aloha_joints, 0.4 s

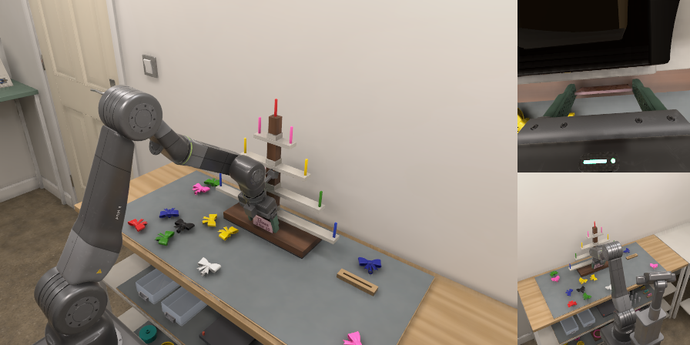R joints 5 35 85 3 41 -7, 621 -102 61, 34 1 -94, 0 -100 -1, 88. Torso joints 336. Base. Camera -160 -703 773, 69 55 -48, 63 -78 2
[0.079, 0.610, 1.482, 0.050, 0.707, -0.114, 0.80, 0.336, 0.000, 0.000, 0.000]

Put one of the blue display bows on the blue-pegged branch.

[0.102, 0.498, 1.497, 0.045, 0.812, -0.057, 0.80, 0.336, 0.000, 0.000, 0.000]
